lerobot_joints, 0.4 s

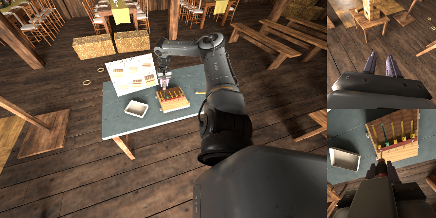R joints 5 100 -29 71 -71 17 141, 288 -746 224, 0 0 -100, -94 -34 0, 33. L joints 98 109 -131 75 -14 39 -119, 335 726 171, 76 -21 -62, -27 -96 0, 30. Torso joints 545. Head -80 53. Camera 173 -73 820, 11 -59 -80, -98 -18 0
{"right_j1.pos": 5.2, "right_j2.pos": 100.4, "right_j3.pos": -28.7, "right_j4.pos": 71.0, "right_j5.pos": -71.2, "right_j6.pos": 17.4, "right_j7.pos": 140.7, "right_grip.pos": 35, "left_j1.pos": 98.2, "left_j2.pos": 109.2, "left_j3.pos": -130.6, "left_j4.pos": 75.2, "left_j5.pos": -13.7, "left_j6.pos": 39.3, "left_j7.pos": -119.2, "left_grip.pos": 32, "t1.pos": 544.7, "pan.pos": -79.9, "tilt.pos": 53.1}

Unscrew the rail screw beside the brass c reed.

{"right_j1.pos": 4.9, "right_j2.pos": 99.9, "right_j3.pos": -28.6, "right_j4.pos": 70.8, "right_j5.pos": -70.9, "right_j6.pos": 16.9, "right_j7.pos": 140.5, "right_grip.pos": 0, "left_j1.pos": 98.1, "left_j2.pos": 109.2, "left_j3.pos": -130.5, "left_j4.pos": 75.2, "left_j5.pos": -13.7, "left_j6.pos": 39.3, "left_j7.pos": -119.2, "left_grip.pos": 32, "t1.pos": 544.6, "pan.pos": -79.8, "tilt.pos": 53.1}
